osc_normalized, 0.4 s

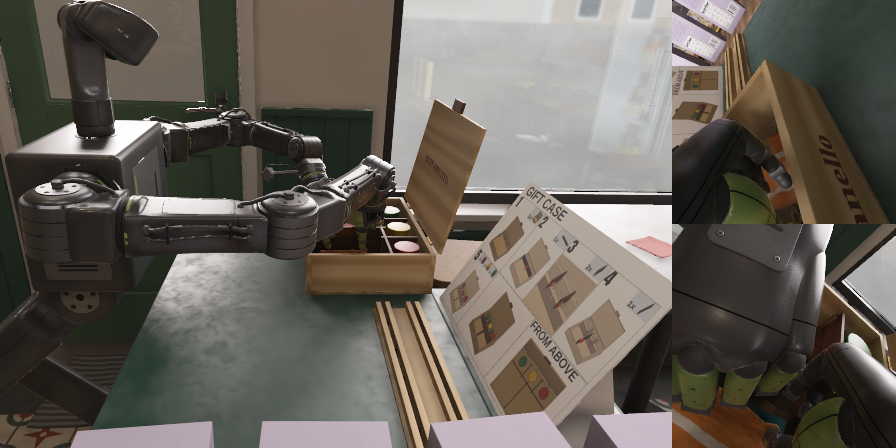R 525 164 862, 3 2 -100, 4 100 2, 8, tips 15 30 124, 16 63 125, 6 43 74, -10 40 66, -21 39 60. L 443 164 861, 28 1 -96, -10 99 -1, 7, tips 15 -31 124, 15 -62 125, 6 -43 74, -10 -40 66, -22 -39 59. Base. Camera 369 -899 1347, 8 92 -38, 100 -7 4

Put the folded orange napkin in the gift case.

[0.001, 0.025, 0.138, 0.000, 0.000, 0.000, 0.83, 0.000, 0.000, 0.000, 0.000, 0.000, 0.000, 0.000, 0.000, 0.000, 0.000, 0.000, 0.000, 0.000, 0.000, 0.000, -0.005, 0.025, 0.138, 0.000, 0.000, 0.000, 0.86, 0.000, 0.000, 0.000, 0.000, 0.000, 0.000, 0.000, 0.000, 0.000, 0.000, 0.000, 0.000, 0.000, 0.000, 0.000, 0.000, 0.000, 0.000]
